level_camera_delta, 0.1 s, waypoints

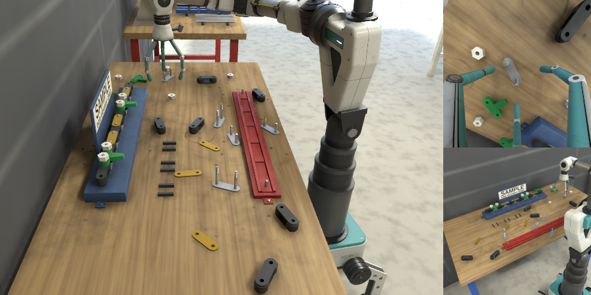R -208 638 1548, 0 100 0, 18 0 -98, 117, tips 0 -64 200, 56 32 200, -57 32 200. Base. Camera 666, 1 53 85, 100 -3 0

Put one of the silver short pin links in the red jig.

R500500500499501500465t500518500i483490500m516490500
